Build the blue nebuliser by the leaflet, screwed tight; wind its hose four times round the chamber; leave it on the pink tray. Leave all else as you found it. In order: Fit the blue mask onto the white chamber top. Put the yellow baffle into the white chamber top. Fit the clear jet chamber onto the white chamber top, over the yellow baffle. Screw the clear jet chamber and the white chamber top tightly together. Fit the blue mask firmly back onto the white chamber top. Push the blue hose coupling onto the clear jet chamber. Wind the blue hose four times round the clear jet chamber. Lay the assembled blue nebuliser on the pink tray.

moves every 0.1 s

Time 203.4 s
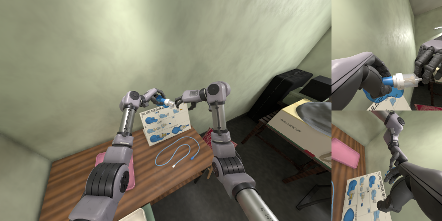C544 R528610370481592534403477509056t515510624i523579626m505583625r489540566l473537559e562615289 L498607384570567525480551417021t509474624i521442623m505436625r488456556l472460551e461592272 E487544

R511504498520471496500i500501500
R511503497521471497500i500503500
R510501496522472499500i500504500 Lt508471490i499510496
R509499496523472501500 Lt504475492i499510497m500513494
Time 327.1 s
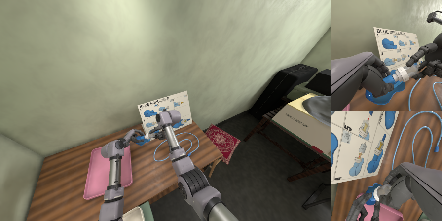C544 R475660356412547491546588512027t515524624i522566625m505568625r488543556l472540551e522623276 L457667355568571521510520402020t515473624i522437625m505438625r488457556l472460551e448643243 E487544

R496502499
hold
hold
hold
R498501501
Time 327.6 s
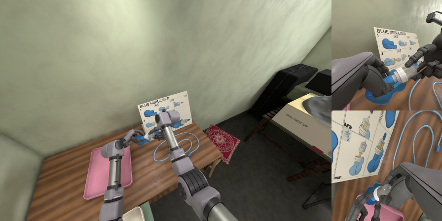C544 R475661356412547491546588512027t515524624i522566625m505568625r488543556l472540551e521623276 L457667355568571521510520402020t515473624i522437625m505438625r488457556l472460551e448644243 E487544

R496502501
R495503500
R496503500
R496502500
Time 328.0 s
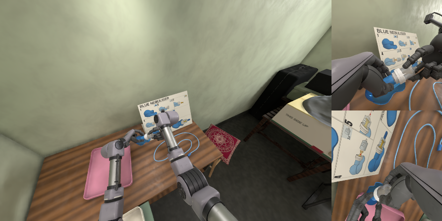C544 R473662356412547491546588512027t515524624i522566625m505568625r488543556l472540551e521622276 L457667355567571521510520402020t515473624i522437625m505438625r488457556l472460551e448644243 E487544

R496502500
hold
hold
hold
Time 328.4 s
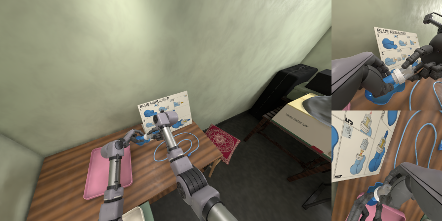C544 R472662356412547492546588512027t515524624i522566625m505568625r488543556l472540551e520621276 L457667355567571521510520402020t515473624i522437625m505438625r488457556l472460551e448644243 E487544

R497501499t504538484i499481493m500482492 L503498501t507460481i498520492m500519490
R496502499t505542481i498478493m500480491 L504497501t507457479i498522491m500521489
R495502499t505543480i498478492m500479491 L505497501t508456478
R494503499 L507497501
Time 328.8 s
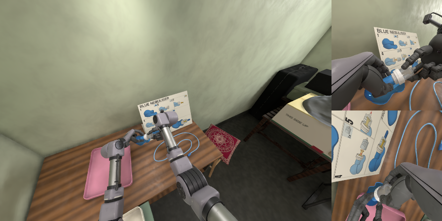C544 R472662356412548492546588512027t514525624i522566625m505568625r488543556l472540551e520621276 L457667355567571521510519402020t514472624i522438625m505438625r488457556l472460551e448643243 E487544

R493503498 L507496501
R492503498 L508496501m500521489
R491503497
L508496501
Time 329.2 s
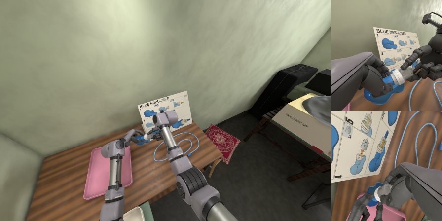C544 R472663357413548492547588512027t514526624i522566625m505568625r488543556l472540551e520621276 L457667355566572521510519402020t513473624i522438625m505438625r488457556l472460551e449644243 E487544

Lt508456478i498522491m500520490
hold
hold
R493502498 L506497501
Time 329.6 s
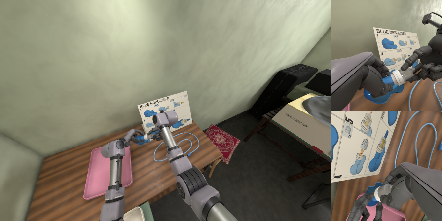C544 R472663357413548492547588512027t513526624i522566625m505569625r488543556l472540551e520621276 L457667355566572521511519402020t511473624i522439625m505438625r488457556l472460551e449644243 E487544

R495502498 L504498501
R496501498 L503499501
R498500499 L502500500
R499500499 L501500500
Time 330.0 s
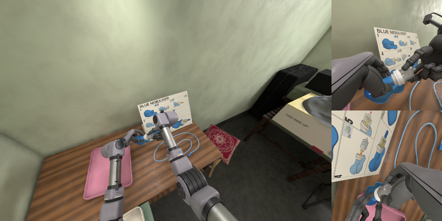C544 R472662356412547492546588512027t513526624i522566625m505569625r488543556l472540551e520621276 L457667355567571521510519402020t512473624i522439625m505438625r488457556l472460551e448643243 E487544

R499500499 L500500500
R499500499
L501500500
hold
hold
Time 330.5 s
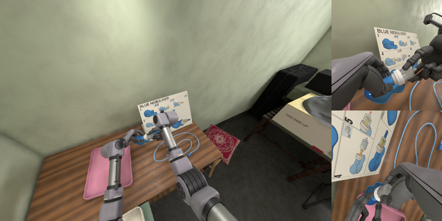C544 R472662356412547492546588512027t513526624i522566625m505569625r488543556l472540551e520622276 L457667355567571521510520402020t512473624i522439625m505438625r488457556l472460551e448643243 E487544

R500499500 Lt507456478
R502499500
R503498501
R503498501
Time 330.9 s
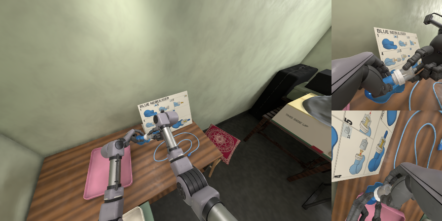C544 R473662356412547491546588512027t513526624i522566625m505569625r488543556l472540551e521622276 L457667355568571521510520402020t512473624i522439625m505438625r488457556l472460551e448643243 E487544

hold
hold
hold
R501499500
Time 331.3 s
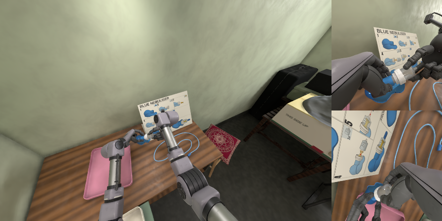C544 R473662356412547492546588512027t513526624i522566625m505569625r488543556l472540551e521622276 L457667355568571521510520402020t511472624i522439625m505437625r488457556l472460551e448643243 E487544

R502499500
R502499500
hold
hold
R498501500
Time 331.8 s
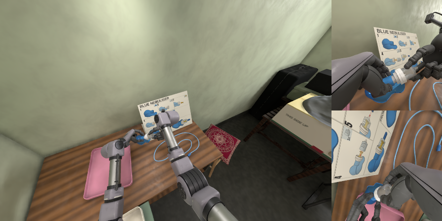C544 R474661356412547492546588512027t513525624i522566625m505569625r488543556l472540551e521622276 L457667355568571521510520402020t511472624i522439625m505437625r488457556l472460551e448643243 E487544

R497502500 Lt506466486i499516493m500516492
Lt502488497i500506498m500506498
R499500500 Lt501500500i500499500m500501500
Lt501500500m500499500
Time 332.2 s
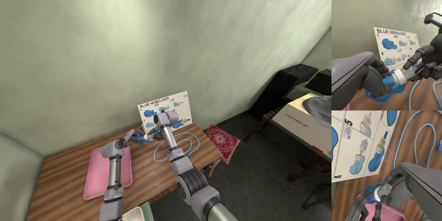C544 R473662356412547491546588512027t513525624i522566625m505569625r488543556l472540551e521622276 L457667355568571521510520402023t511475624i522438625m505436626r488457556l472460551e448643243 E487544

Lt500500499i500499500
Li500499500m500499500
Lt500502500i500497500m500498500
Lt502504500i501492500m500493500r500501503l500501502
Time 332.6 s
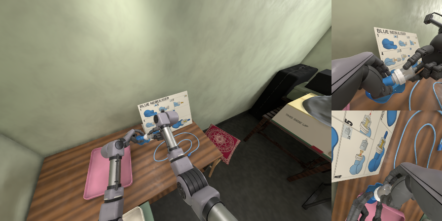C544 R473662356412547492546588512027t513525624i522566625m505569625r488543556l472540551e521622276 L457667355568571521510520402027t511477624i522435625m505434626r488457556l472460551e448643243 E487544

Lt503506501i501491500m500491500r500502506l500501504
Lt503503501m500494500r500503507l500501505
Lr500502506l500501505
Lt502499500r500501504l500501504
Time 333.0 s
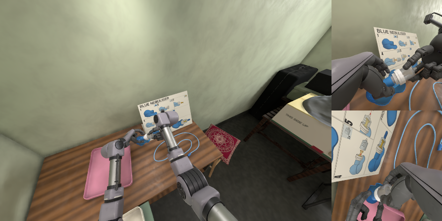C544 R473662356412547491546588512027t513525624i522566625m505569625r488543556l472540551e521622276 L457667355568571521510520402039t514481625i523427625m505427626r489460564l473462557e448643243 E487544

Lr500500503l500501503
Ll500501502
hold
Ll500500501
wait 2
L498502499
L497503498
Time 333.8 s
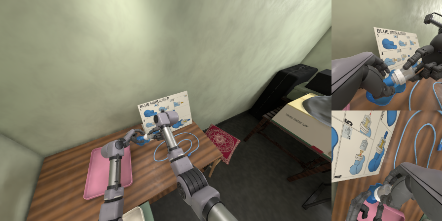C544 R473662356412547491546588512027t513525624i522566625m505569625r488543556l472540551e521622276 L457667355568571521510520402038t515480624i523427625m505427626r489460566l473462560e448643243 E487544

L495504498
L496503498
L497502499
hold
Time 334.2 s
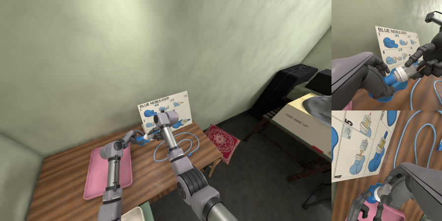C544 R473662356412547491546588512027t513525624i522566625m505569625r488543556l472540551e521622276 L455669354568571521510520402038t515480624i523427625m505427626r489460566l473462560e447644242 E487544

hold
Lt500498500i500502500m500502500
Rt506543480m500478490 Lt500495500i500505500m500506500
Lt500495500
Lt500495500i500505500m500506500
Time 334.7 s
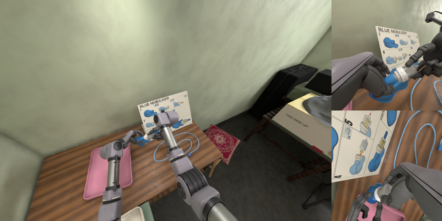C544 R473662356412547491546588512027t512526624i522566625m505569625r488543556l472540551e521622276 L455669354568571521510520402030t515476624i522431625m505431626r489460566l473462560e447644242 E487544

Lt500496500i500505500m500506500
Lt500501500i500505500m500501500
Lt500501500i500505500m500499499
Lt500498500i500501500m500502499
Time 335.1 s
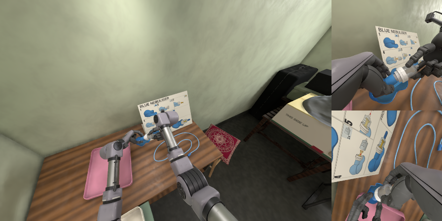C544 R473662356412547491546588512027t511526624i522566625m505569625r488543556l472540551e521622276 L455669354568571521510520402026t515476625i522436626m505434626r489460566l473462560e447644242 E487544

Lt501486497i500504499m500508498r500500499l500500499
Lt502476493i499509497m500512496r500500497l500500497
Lt503471490i499513495m500514494
Li499514495r500500497
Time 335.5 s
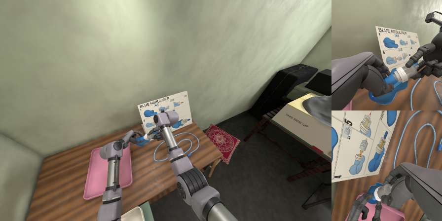C544 R473662356412547492546588512027t511526624i522566625m505569625r488543556l472540551e521622276 L455668354568571521510520402020t515472624i522437625m505437625r489460564l473462557e447644242 E487544

Lt503473490i499515495m500514494r500500497l500500498
Lt503472489i499515495m500514494l500500498
Lr500500497l500500498
Lt502477492i499512496m500511495
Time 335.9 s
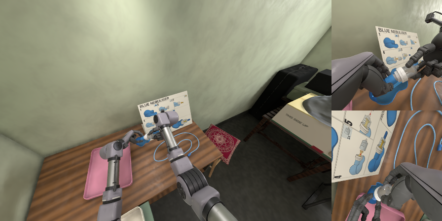C544 R473662356412548492547588512027t511526624i522566625m505569625r488543556l472540551e521622276 L455668354568571521510520402019t515471624i522437625m505437625r489460560l473462555e447644242 E487544

Rt509542480 Lt501492499i500504499m500504499r500500501l500500501
Lt500501500i500499500m500500499
Lm500499500
Lt500500499i500499500
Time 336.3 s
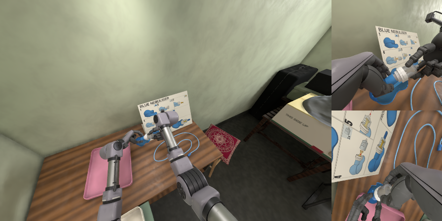C544 R473662356412548492547588512027t513526624i522566625m505569625r488543556l472540551e521622276 L455669354568571521510520402023t515473624i522435625m505436625r489460561l473462556e447644242 E487544

Lt500500499m500499500
Lt500502500i500497500m500497500
Lt500505501i501494500m500493500r500500502l500500501
Lt500506501i501493500m500495500r500500503l500500502
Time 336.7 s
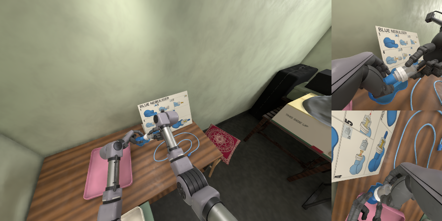C544 R473662356412547492546588512027t513525624i522566625m505569625r488543556l472540551e521622276 L455669354568571521510520402031t515476624i522431626m505431625r489460562l473462556e447644242 E487544

Lt500503500i500496500m500497500r500500503l500500503
L500500500501499500500t500500499i500499500r500500503
L501502499505497500500t500499500i500501500
L502504497508494501500t500499500l500500501
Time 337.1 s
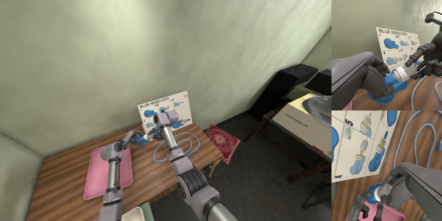C544 R473662356412547492546588512027t513525624i522566625m505569625r488543556l472540551e521622276 L455669354567570526513524404034t515478624i523429626m505429625r489460566l473462559e447645241 E487544

L502504497507495501500
hold
hold
Lt500499500i500502500m500502500
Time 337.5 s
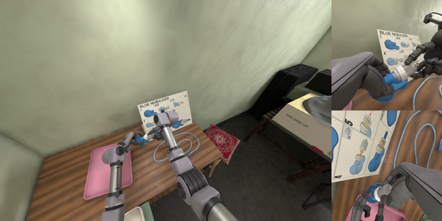C544 R473662356412547492546588512027t513525624i522566625m505569625r488543556l472540551e521622276 L456670354565569531516528405034t515478624i523429625m505429625r489460566l473462560e449647238 E487544

Lt500496500i499505500m500505500
Li499506500
Lt500501500i499506500m500500499
Lt500494499i500503499m500503499
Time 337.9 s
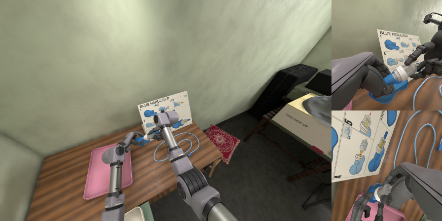C544 R473662356412547491546588512027t513526624i522566625m505569625r488543556l472540551e521622276 L456670354565569531516528405028t515476624i522435626m505432625r489460566l473462560e449647238 E487544

Lt501482495i499508497m500508497r500500497l500500498
Lt502478494i499509497m500510497
Lt502479493i499511496m500510496r500500497l500500497
Lt502476492i499514496m500512496r500500497
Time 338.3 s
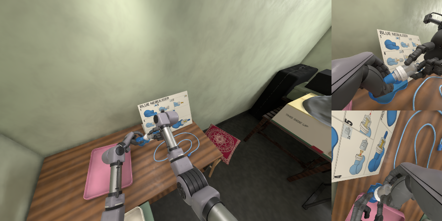C544 R473662356412547491546588512027t513525624i522566625m505569625r488543556l472540551e521622276 L456670354565569531516528405023t515472623i522435625m505434625r489460563l473462557e449647238 E487544

Lt503472489i499516494m500514494l500500498
Lr500500497l500500498
Lt503471489i499518494m500515494r500499497l500500498
L500500500499500503500l500500498
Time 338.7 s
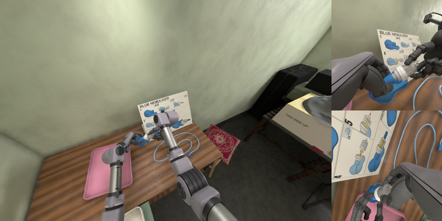C544 R473662356412548492546588512027t513525624i522566625m505569625r488543556l472540551e521622276 L456670354565569531516528405022t515472623i522435625m505434625r488459559l473462554e449647238 E487544

L501499500499500506500r500499498l500499498
L501498500500500508500
L502498500500500508500m500515493r500499498l500499498
L502499500499500508500
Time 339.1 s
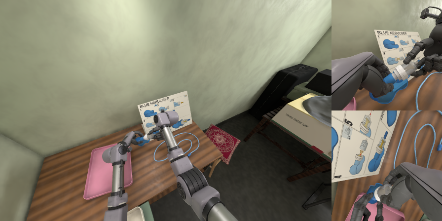C544 R473662356412547491546588512027t513526624i522566625m505569625r488543556l472540551e521622276 L456669353557576531513529405022t515472624i522435625m505435625r488458557l473461552e452647238 E487544

L502498500499500508500r500499499l500499499
L503498501t504467486i498519493m500517492l500499499
L504498501t504463483i498521492m500519490l500499499
Lt504464484m500519491
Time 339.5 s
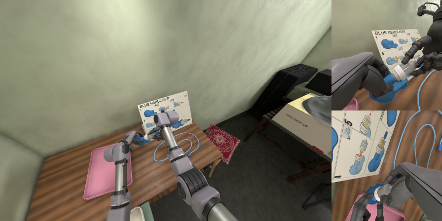C544 R473662356412548491546588512027t513526624i522566625m505569625r488543556l472540551e521622276 L456668354553579530511529405021t515471623i522435625m505436625r488457556l472460551e455646239 E487544

L502500500t505463483m500520490
Lt505468487i498519493m500516493
Lt505470488i499518494m500515494
L500500500500500501500t506464484i498521492m500517492
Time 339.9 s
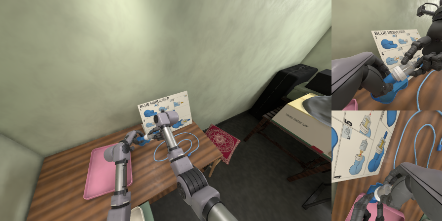C544 R473662356412548492547588512027t513526624i522566625m505569625r488543556l472540551e521622276 L457668354553579530511529405021t515471624i522436625m505437624r488457556l472460551e455646239 E487544

L500499500500501503500t506460480i498523491m500519490
L500498500500501505500
L501498500500500504500
hold
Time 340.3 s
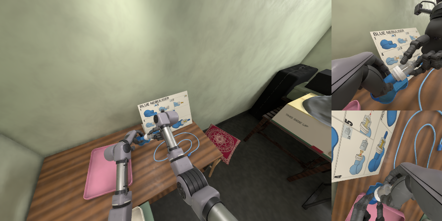C544 R473662356412547491546588512027t513526624i522566625m505569625r488543556l472540551e521622276 L456668354549582530509530405020t515471623i522436625m505437624r488457556l472460551e456646239 E487544

Lt505467485i498520492m500516492r500499499
Lt504472489i499517494m500513494
L500500500500500501500
L501500500500500504500
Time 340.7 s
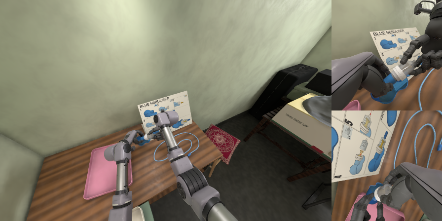C544 R473662356412547491546588512027t513526624i522566625m505569625r488543556l472540551e521622276 L456668353548582530509530405020t515471623i522436625m505437624r488457555l472460551e457646239 E487544

L501499500500500507500
hold
Lt505467487i498519493m500515493r500500501
L500500500t505472489i499517494m500513494
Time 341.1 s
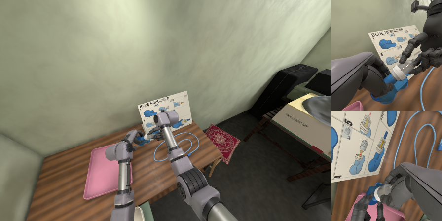C544 R473662356412547491546588512027t513526624i522566625m505569625r488543556l472540551e521622276 L456668353544585530507530405020t515471624i522436625m505437624r488457556l472460551e458646239 E487544

hold
hold
hold
hold
L501501501
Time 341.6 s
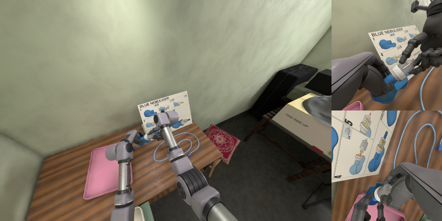C544 R473662356412547491546588512027t513526624i522566625m505569625r488543556l472540551e521622276 L457668353543585530507530405020t516471624i522436625m505437624r488456556l472460551e458646239 E487544

hold
hold
hold
R503498500
R506496500t506543480m500477489
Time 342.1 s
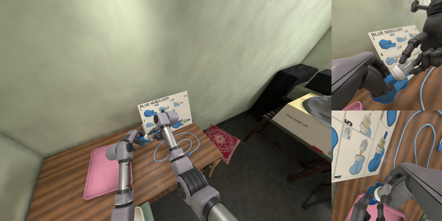C544 R473662356412547491546588512027t513526624i522566625m505569625r488543556l472540551e521622276 L457668354544585530507530405020t516471624i522436625m505437624r488456556l472460551e459645239 E487544

R510494501
R511494501
R512493501
R511495500
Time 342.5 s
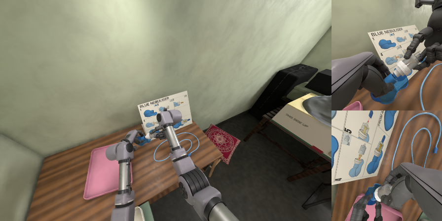C544 R477659357412547492546588512027t511526624i522566625m505569625r488543556l472540551e523623276 L457668354544585530507530405020t516471624i522436625m505437624r488456556l472460551e459645239 E487544

R508496501
Lt502471489
R498500500
R493503499
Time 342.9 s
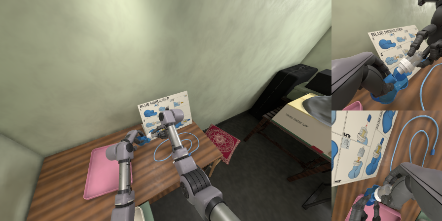C544 R479658357412547492546588512027t511526624i522566625m505569625r488543556l472540551e524624276 L457668354543585530507530405020t515471624i522436625m505437624r488456556l472460551e459645239 E487544

R491505499
R492505500
R495503500
R497501500t509543480
